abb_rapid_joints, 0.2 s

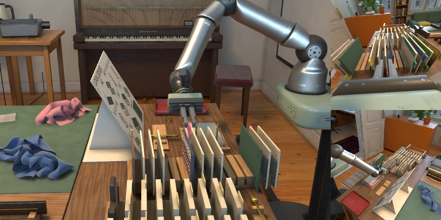R joints 10 58 38 96 65 43 41, 552 362 126, -5 94 -34, 100 5 0, 13. Torso joints 524. Base. Camera 689 1434 575, -5 -93 -35, -100 6 1
MoveAbsJ [10.3,58.5,37.6,96.4,65.3,42.8,41.1], vmax, fine, tool0;
g_MoveTo 13.1;
Set_torso [524.0];
Set_base [0.0,0.0,0.0];

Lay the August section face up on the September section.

MoveAbsJ [9.2,59.3,37.8,95.6,65.8,41.8,41.0], vmax, fine, tool0;
Set_base [0.0,0.2,0.0];
